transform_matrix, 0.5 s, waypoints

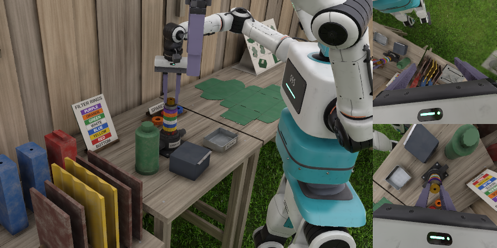R 500 -295 216, 0 0 -100, 100 1 0, 31. L 449 240 573, 0 0 -100, 0 100 0, 128. Base. Camera 477 962 822, -3 -87 -49, -100 0 6
right matrix: -0.012 1.000 0.001 0.500 1.000 0.012 0.002 -0.295 0.002 0.001 -1.000 0.216; gripper: 0.031
left matrix: -1.000 0.000 0.000 0.449 0.000 1.000 0.001 0.240 0.000 0.001 -1.000 0.573; gripper: 0.128
base: 0.000 0.000 0.000

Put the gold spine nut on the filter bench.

right matrix: -0.932 0.362 -0.002 0.499 0.362 0.932 0.001 -0.293 0.002 0.000 -1.000 0.220; gripper: 0.001
left matrix: -1.000 0.000 0.001 0.448 0.000 1.000 0.000 0.240 -0.001 0.000 -1.000 0.573
